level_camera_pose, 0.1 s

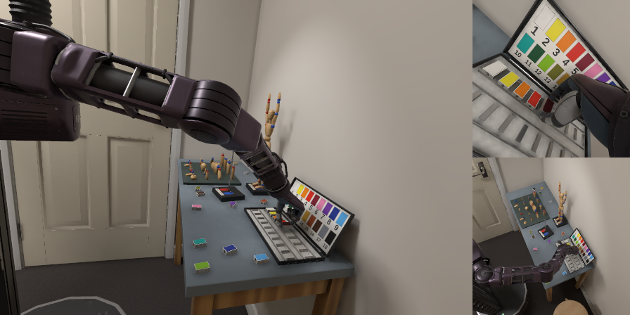R 191 318 593, 0 100 0, 96 0 27, 15, tips 13 21 104, 13 58 105, 6 37 53, -8 34 48, -18 34 43. Base. Camera 345, 3 22 97, 99 -12 0
R548580398500600500596500527015t500500500i500500500m500500500r500500500l500500500 B500500500

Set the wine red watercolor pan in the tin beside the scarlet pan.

R548582398500600500597500526000t499500500i500499500r500500499l501499501
